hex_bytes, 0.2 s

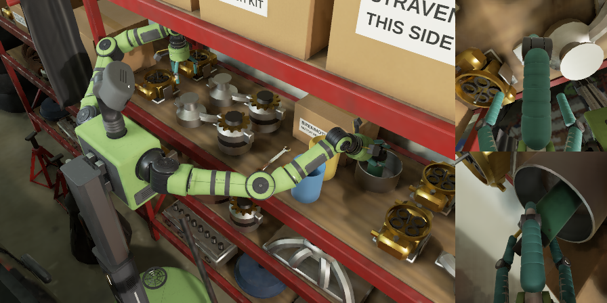R 475 998 1035, 75 59 29, -55 81 -21, 61. L -239 963 1526, 0 100 0, 71 0 -70, 102. Camera 1120, -3 68 73, 100 5 0

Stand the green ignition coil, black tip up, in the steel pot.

7FA82281B8008008009B88007FF800800800800000
